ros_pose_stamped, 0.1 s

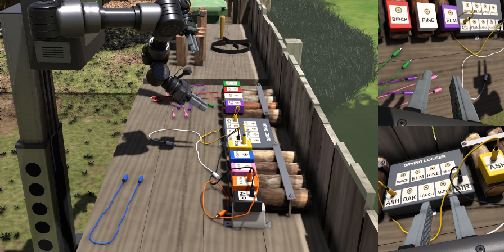R 531 7 1033, 81 3 -59, 4 -100 1, 27. L 475 403 1146, 34 -41 -85, -32 -90 31, 27. Base. Camera 590 -1634 1701, -6 91 -42, 100 7 0
right_pose: {position: {x: 0.5313, y: 0.0070, z: 1.0327}, orientation: {x: -0.891, y: -0.018, z: -0.453, w: 0.006}}
right_gripper: {position: 0.0270}
left_pose: {position: {x: 0.4754, y: 0.4030, z: 1.1459}, orientation: {x: 0.953, y: -0.128, z: 0.202, w: 0.188}}
left_gripper: {position: 0.0273}
base: {forward: 0.0000, left: 0.0000, turn_left: 0.000}

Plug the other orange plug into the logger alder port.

right_pose: {position: {x: 0.5316, y: -0.0086, z: 1.0287}, orientation: {x: -0.896, y: 0.001, z: -0.444, w: 0.015}}
base: {forward: 0.0001, left: 0.0000, turn_left: 0.000}
